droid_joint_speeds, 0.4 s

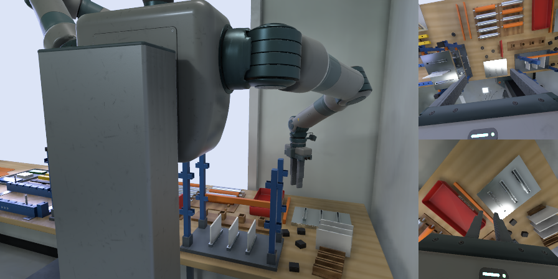R joints 85 28 -115 66 -83 63 88, 724 -260 950, 0 -1 -100, -77 -63 0, 31. L joints -28 133 31 117 -58 71 -137, 497 344 1310, 0 0 -100, 0 -100 0, 128. Torso joints 892. Base. Camera -505 -328 1342, 92 35 -17, 36 -93 0

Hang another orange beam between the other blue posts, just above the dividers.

[-0.02, -0.06, -0.02, -0.03, -0.08, -0.04, -0.14, 0.80, 0.00, 0.00, 0.00, 0.00, 0.00, 0.00, 0.00, 0.00, 0.000, 0.000, 0.000, 0.000]
